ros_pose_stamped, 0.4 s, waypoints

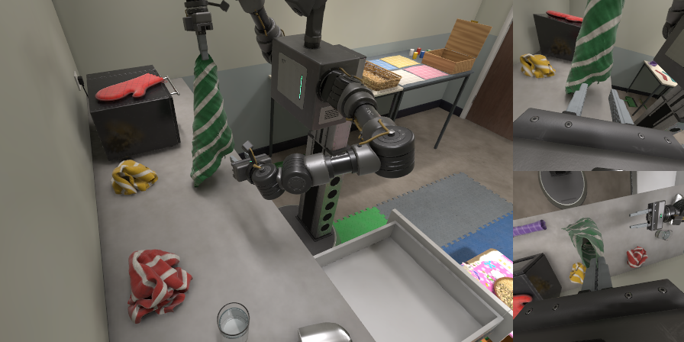R 499 60 1421, 0 21 -98, -3 98 21, 2. L 478 283 1163, 0 -96 -26, -100 0 1, 40. Camera 766 1016 1739, -33 -70 -63, -90 43 0
right_pose: {position: {x: 0.4990, y: 0.0599, z: 1.4214}, orientation: {x: -0.015, y: 0.994, z: 0.107, w: 0.004}}
right_gripper: {position: 0.0019}
left_pose: {position: {x: 0.4782, y: 0.2827, z: 1.1631}, orientation: {x: 0.563, y: -0.560, z: 0.428, w: 0.430}}
left_gripper: {position: 0.0398}

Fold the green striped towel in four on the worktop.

right_pose: {position: {x: 0.5007, y: 0.0565, z: 1.4219}, orientation: {x: 0.137, y: 0.985, z: 0.102, w: -0.012}}
right_gripper: {position: 0.0002}
left_pose: {position: {x: 0.4781, y: 0.2825, z: 1.1633}, orientation: {x: 0.564, y: -0.560, z: 0.428, w: 0.430}}
